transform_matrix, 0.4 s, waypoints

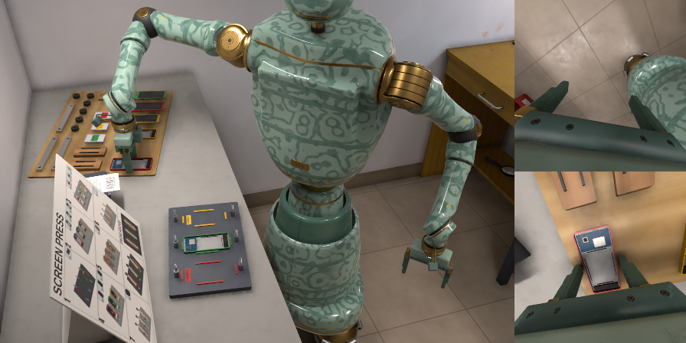R 343 -476 821, 0 0 -100, -86 -50 0, 66. L 84 407 528, 1 0 -100, 0 -100 0, 110. Base. Camera 1240 459 1744, -69 -38 -61, -48 87 0
right matrix: 0.505 -0.863 -0.002 0.343 -0.863 -0.505 0.001 -0.476 -0.002 0.001 -1.000 0.821; gripper: 0.066
left matrix: 1.000 -0.002 0.008 0.084 -0.002 -1.000 0.002 0.407 0.008 -0.002 -1.000 0.528; gripper: 0.110
base: 0.000 0.000 0.000

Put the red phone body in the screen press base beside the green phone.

right matrix: 0.505 -0.863 -0.001 0.343 -0.863 -0.505 0.001 -0.477 -0.001 0.001 -1.000 0.820; gripper: 0.054
left matrix: 1.000 -0.002 0.008 0.083 -0.002 -1.000 0.002 0.407 0.008 -0.002 -1.000 0.528
